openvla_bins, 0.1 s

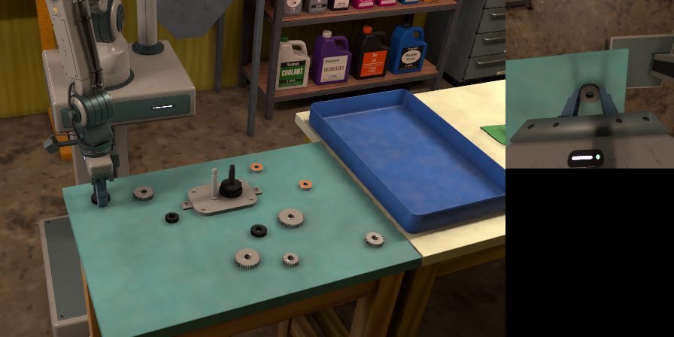R -335 59 1365, -6 81 58, -38 -56 74, 36. Base. Camera 1676, 7 -81 -58

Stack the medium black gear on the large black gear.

129 120 122 128 128 128 0 128 128 128
